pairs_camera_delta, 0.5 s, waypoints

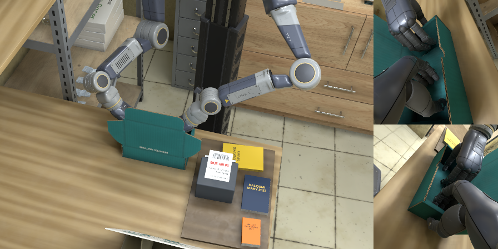R -186 30 1706, -7 72 69, 97 22 -14, 20, tips 15 30 123, 21 65 125, 4 66 124, -12 69 121, -28 66 110. L -52 70 1698, -6 74 67, 100 0 10, 39, tips 13 -19 124, 20 -73 124, 4 -73 125, -12 -75 122, -27 -76 109. Base. Camera 2174, 6 -67 -74

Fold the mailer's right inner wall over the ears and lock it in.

R: position x=-3 y=+1 z=+1 rotation rx=+0.1 ry=+0.1 rz=-0.2 grip=-17 thumb thumb_x=+3 thumb_y=+27 thumb_z=-10 index index_x=+0 index_y=-15 index_z=-5 middle middle_x=+1 middle_y=-8 middle_z=-3 ring ring_x=+0 ring_y=-3 ring_z=+0 little little_x=+0 little_y=-2 little_z=-1 | L: position x=+3 y=+10 z=+10 rotation rx=+0.0 ry=+0.4 rz=-0.2 grip=-15 thumb thumb_x=+2 thumb_y=-6 thumb_z=+0 index index_x=+0 index_y=+3 index_z=+0 middle middle_x=+0 middle_y=+0 middle_z=+0 ring ring_x=+0 ring_y=+0 ring_z=+0 | base forward=+0 left=+0 turn_left=+0.0
